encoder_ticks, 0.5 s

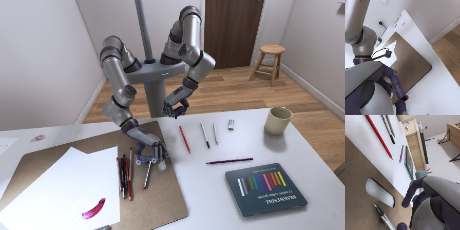R joints -5 78 32 24 23 -98, 830 -119 25, 60 -14 -79, 40 90 15, 10, tips 17 28 114, 25 72 114, 5 36 98, -11 30 88. L joints -13 63 53 22 51 -93, 653 18 67, 19 -5 -98, -3 100 -5, 0, tips 18 -41 113, 24 -59 114, 5 -32 79, -11 -28 71. Camera 1182 -85 542, -75 13 -64, 24 97 -9
1994,2934,2412,2316,2314,930,10,17,28,114,25,72,114,5,36,98,-11,30,88,1903,2767,2651,2302,2632,992,0,18,-41,113,24,-59,114,5,-32,79,-11,-28,71

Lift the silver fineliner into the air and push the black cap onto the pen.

1996,2938,2423,2252,2294,1026,3,17,32,113,25,68,113,5,36,98,-11,30,88,1903,2767,2651,2302,2632,992,0,17,-45,110,24,-56,113,5,-32,79,-11,-28,71
